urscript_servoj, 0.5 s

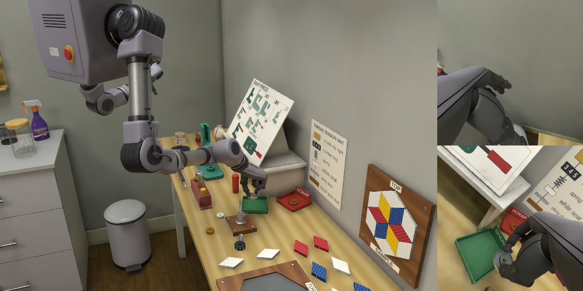R joints -26 15 101 -11 -44 42, 320 -391 88, 0 0 -100, 90 -44 0, 10, tips 15 28 124, 22 62 125, 5 44 66, -12 42 59, -28 39 53. L joints 17 5 91 -35 -87 92, 546 418 300, 38 5 -92, 2 -100 -5, 96, tips 15 12 123, 26 -105 124, 5 -106 125, -16 -106 122, -40 -102 103. Torso joints 678. Camera -637 -1060 779, 70 60 -40, 64 -77 -4
servoj([-0.4593, 0.2595, 1.7662, -0.1888, -0.7617, 0.7366]) # right
rq_move(228) # right
set_thumb([0.015, 0.028, 0.124]) # right
set_index([0.022, 0.062, 0.125]) # right
set_middle([0.005, 0.044, 0.066]) # right
set_ring([-0.012, 0.042, 0.059]) # right
set_little([-0.028, 0.039, 0.053]) # right
servoj([0.2988, 0.0879, 1.5953, -0.6140, -1.5182, 1.6119]) # left
rq_move(0) # left
set_thumb([0.015, 0.012, 0.123]) # left
set_index([0.026, -0.105, 0.124]) # left
set_middle([0.005, -0.106, 0.125]) # left
set_ring([-0.016, -0.106, 0.122]) # left
set_little([-0.040, -0.102, 0.103]) # left
set_torso([0.678])

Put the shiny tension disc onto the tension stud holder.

servoj([-0.7582, 0.3756, 2.0355, -0.3059, -0.8430, 1.0734]) # right
rq_move(255) # right
set_thumb([0.017, 0.049, 0.117]) # right
set_index([0.020, 0.042, 0.117]) # right
set_middle([0.005, 0.044, 0.064]) # right
set_ring([-0.012, 0.043, 0.057]) # right
set_little([-0.028, 0.040, 0.052]) # right
servoj([0.2993, 0.0878, 1.5948, -0.6151, -1.5178, 1.6122]) # left
